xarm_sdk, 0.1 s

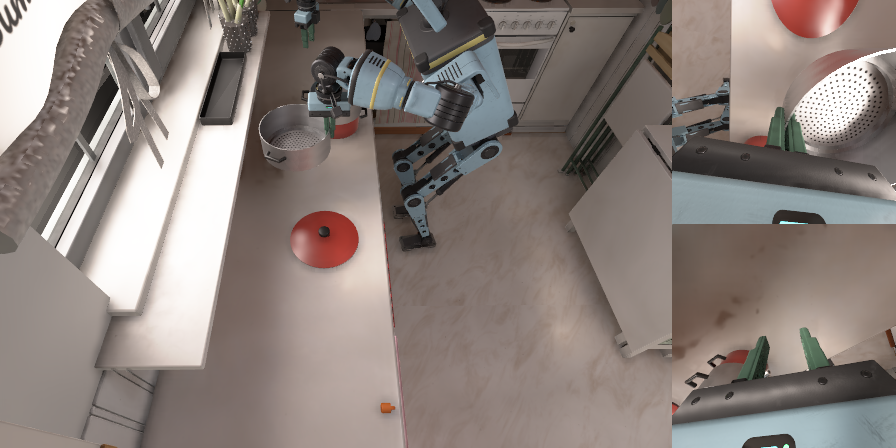R 539 -181 193, 0 1 -100, -47 -88 -1, 44. L 508 384 226, 0 1 -100, 100 -9 0, 2. Base. Camera 574 1244 971, -6 -58 -81, -100 10 0
right.set_servo_cartesian([538.6, -181.1, 192.9, -179.6, 0.1, -28.0])
right.set_gripper_position(339)
left.set_servo_cartesian([507.6, 383.7, 226.3, -179.9, -0.4, 84.9])
left.set_gripper_position(17)
base.move(0.0, 0.0, 0.0)

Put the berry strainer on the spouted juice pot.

right.set_servo_cartesian([540.5, -172.7, 193.2, -179.3, 0.0, -28.2])
left.set_servo_cartesian([501.1, 352.5, 239.4, -180.7, -0.4, 75.8])
left.set_gripper_position(0)
base.move(0.0, -0.1, 0.0)
